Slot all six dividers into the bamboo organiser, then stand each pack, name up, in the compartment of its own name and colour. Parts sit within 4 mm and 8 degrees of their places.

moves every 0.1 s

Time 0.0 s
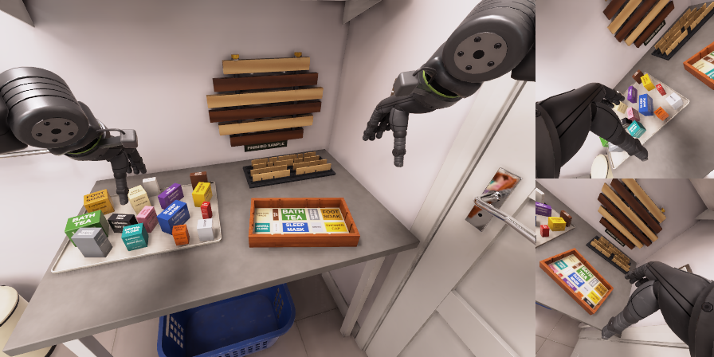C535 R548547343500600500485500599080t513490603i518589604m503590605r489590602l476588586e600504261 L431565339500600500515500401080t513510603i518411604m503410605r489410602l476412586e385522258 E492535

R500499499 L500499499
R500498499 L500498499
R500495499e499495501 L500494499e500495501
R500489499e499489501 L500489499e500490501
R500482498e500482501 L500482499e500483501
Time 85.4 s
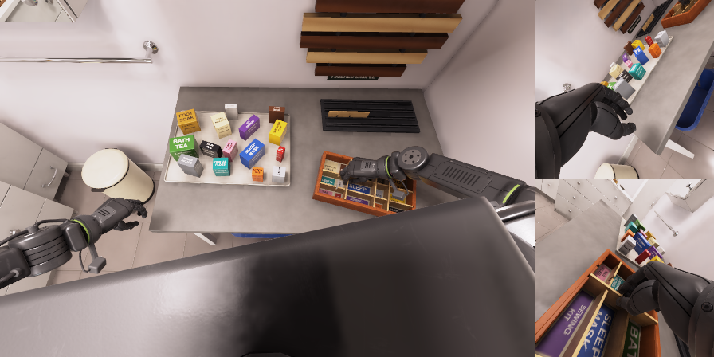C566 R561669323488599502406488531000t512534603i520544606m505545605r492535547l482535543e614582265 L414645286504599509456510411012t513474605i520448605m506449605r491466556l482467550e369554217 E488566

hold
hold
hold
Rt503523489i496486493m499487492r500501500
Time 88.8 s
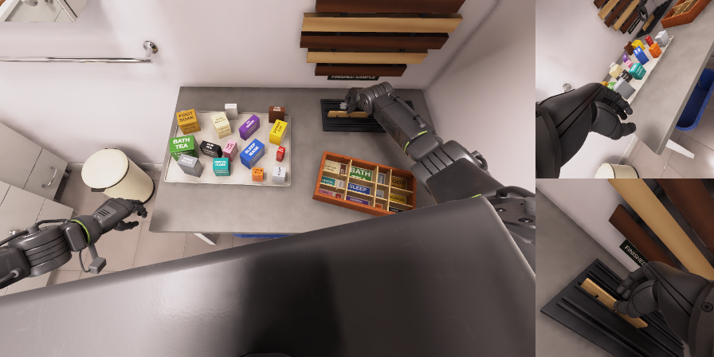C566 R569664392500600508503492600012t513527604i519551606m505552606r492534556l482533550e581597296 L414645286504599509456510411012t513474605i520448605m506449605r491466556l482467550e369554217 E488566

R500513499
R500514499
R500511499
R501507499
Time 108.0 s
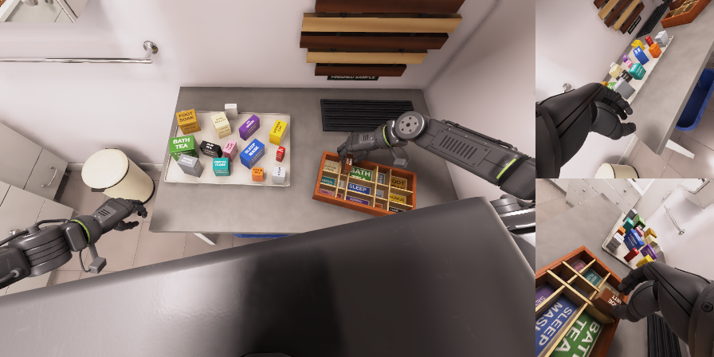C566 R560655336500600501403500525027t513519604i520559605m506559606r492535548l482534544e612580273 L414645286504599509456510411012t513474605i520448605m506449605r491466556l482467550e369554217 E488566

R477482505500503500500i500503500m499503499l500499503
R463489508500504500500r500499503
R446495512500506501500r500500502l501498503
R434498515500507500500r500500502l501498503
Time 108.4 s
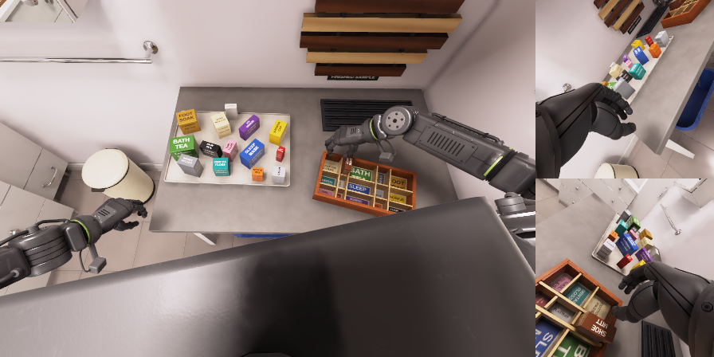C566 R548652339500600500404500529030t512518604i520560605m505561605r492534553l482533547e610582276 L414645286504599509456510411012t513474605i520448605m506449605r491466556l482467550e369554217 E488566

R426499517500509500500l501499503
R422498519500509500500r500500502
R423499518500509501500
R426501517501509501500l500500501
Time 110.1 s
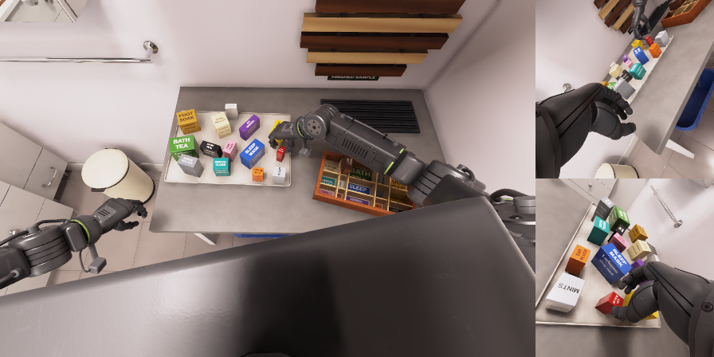C566 R508661349500600500411500545030t512518604i520560605m505561605r492534556l482532550e581602289 L414645286504599509456510411012t513474605i520448605m506449605r491466556l482467550e369554217 E488566

R501514499
R501511499
hold
R501503499
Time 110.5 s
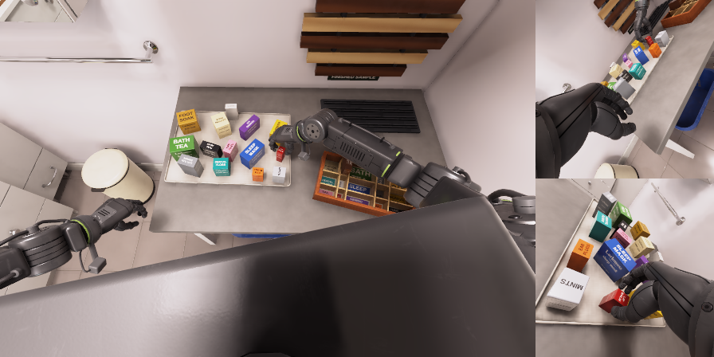C566 R508665349500600500411500546030t512518604i520560605m505561605r492534556l482532550e580604288 L414645286504599509456510411012t513474605i520448605m506449605r491466556l482467550e369554217 E488566

hold
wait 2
Rt500503500i500497500m500498500
R501500500t500505500i500495500m500496500
Rt500505500i500494500m500496500
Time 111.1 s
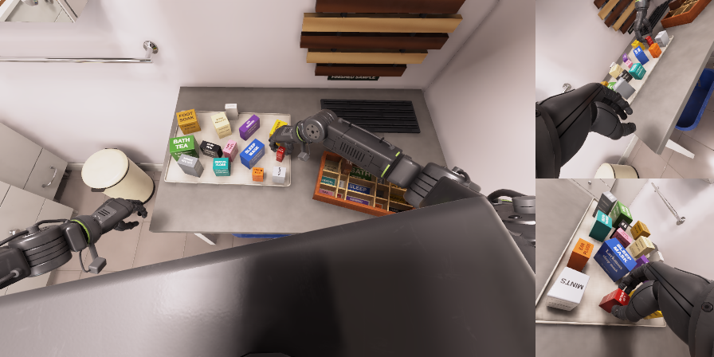C566 R508665349500600500411500546025t513520604i520558606m505559605r492534556l482532550e580604288 L414645286504599509456510411012t513474605i520448605m506449605r491466556l482467550e369554217 E488566

Rt500504500i500494500m500496500
Rt500504500i500494500m500496500
Rt500499500i500498500m500496500
Ri500500499m500495500
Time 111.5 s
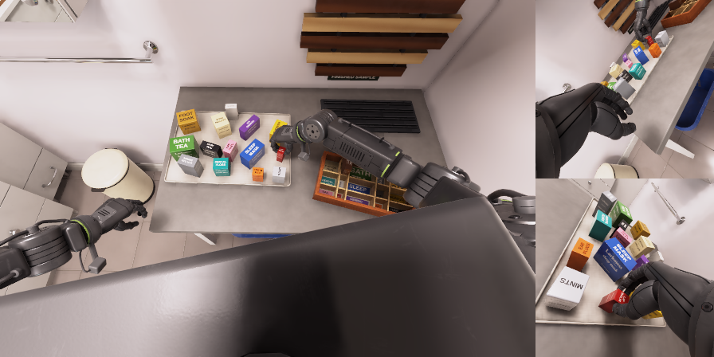C566 R508665349500600500411500546019t512522605i520553606m505554605r492534556l482532550e580604288 L414645286504599509456510411012t513474605i520448605m506449605r491466556l482467550e369554217 E488566

Rt500505499i499496499m500499500
Rt501512497i499494498m500499499r500500498l500501499
R500499499t501516496i499493498m500498498l501500498
R500492499t502514496i499493498m500496498r500500497l501500498
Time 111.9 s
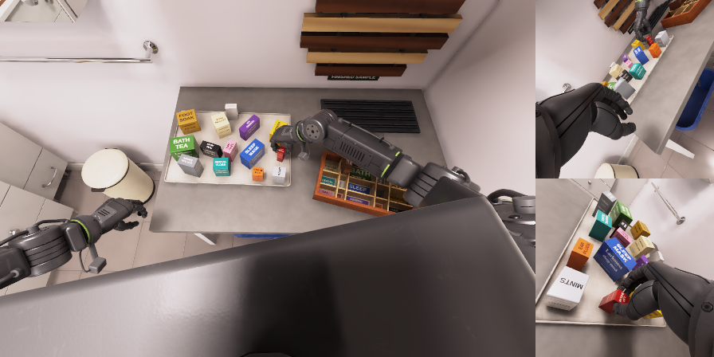C566 R508665349500600500411500546017t512524604i520552605m505554605r492534554l482533549e580604288 L414645286504599509456510411012t513474605i520448605m506449605r491466556l482467550e369554217 E488566

R501483498t502512497m500495498l501500498
R505469497500499501500i499492498r500500498l500500498
R510458493r500500498l500500498
R522456484499497503500
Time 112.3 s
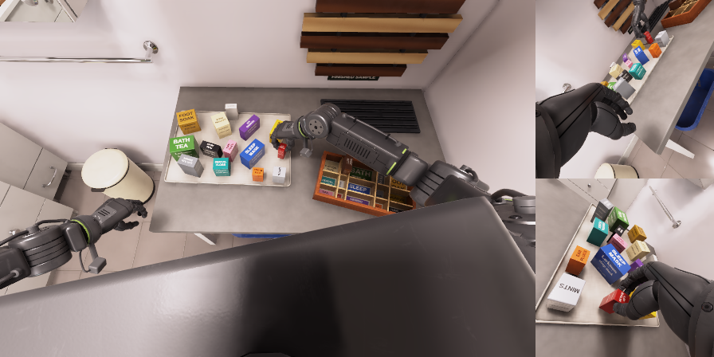C566 R509660349500600500411500545016t512524604i520552606m506554605r492534552l483533547e583602288 L414646286504599509456510411012t513474605i520448605m506449605r491466556l482467550e369554217 E488566

R536462474498496504500r500500498l500500498
R551475463497494506500
R561487455497493507500r500500498l500500498
R568495450496492508500
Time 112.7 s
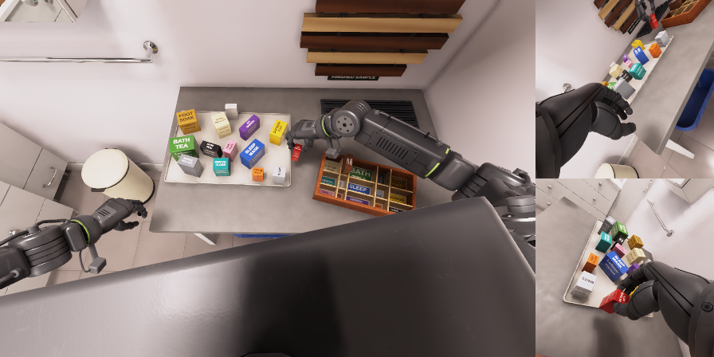C566 R519648341496600499409497541016t512524604i521552606m506554605r492534550l482533545e599593282 L414646286504599509456510411012t513474605i520448605m506449605r491466556l482467550e369554217 E488566

R570498449496491508500
R571500449496491508500r499501499l500501499
R568500451496492508500
R560503458496493507500
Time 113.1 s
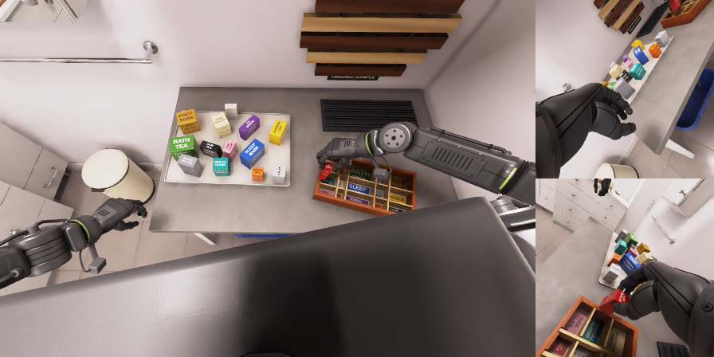C566 R540648325487599494406490533016t512524604i521552606m506554605r492534548l482533543e615576270 L414645286504599509456510411012t513474605i520448605m506449605r491466556l482467550e369554217 E488566

R548506466497495505500
R533510477498496503500t503512497r500501499l500501500
R520513486
R509511493
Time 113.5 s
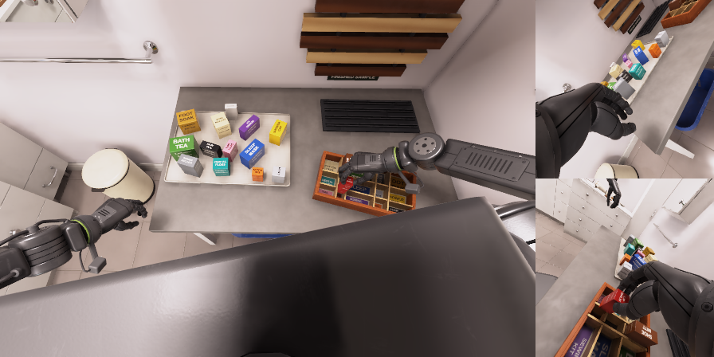C566 R555650315482598490405485528016t513524604i521552606m506554605r491535548l482534543e619568266 L414645286504599509456510411012t513474605i520448605m506449605r491466556l482467550e369554217 E488566

hold
hold
hold
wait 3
R501500499499501501500
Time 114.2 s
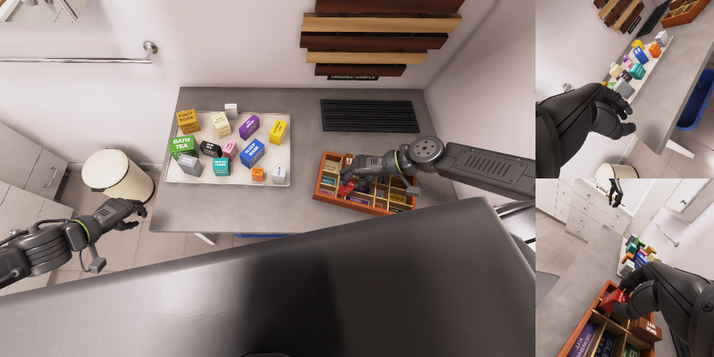C566 R556652314482598490405486527016t513524604i521552606m506554605r492535547l482535543e619569265 L414645286504599509456510411012t513474605i520448605m506449605r491466556l482467550e369554217 E488566

R501500499498502501500
R501500499497503502500
R501500499497503502500
R501502499
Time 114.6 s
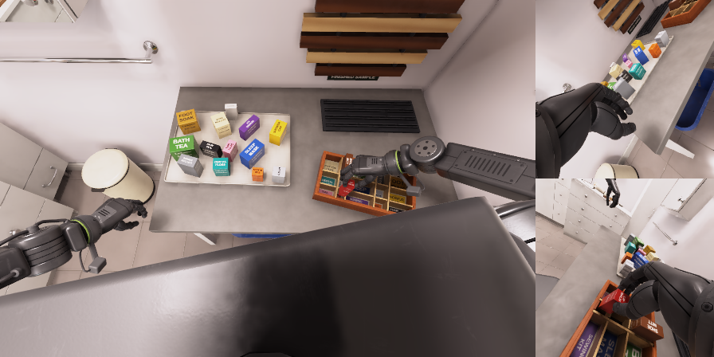C566 R556652314481597488406485529016t513524604i521552606m506554605r492535547l482535543e619570265 L414645286504599509456510411012t513474605i520448605m506449605r491466556l482467550e369554217 E488566

R500503499
R500504499
R500504499
R500504499
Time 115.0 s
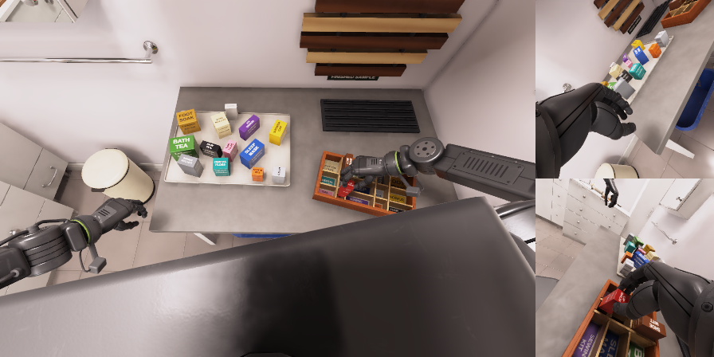C566 R556653314480597487406484531016t513524604i521552606m506554605r492535547l482535543e619571265 L414645286504599509456510411012t513474605i520448605m506449605r491466556l482467550e369554217 E488566

hold
R501502500
hold
R503501501
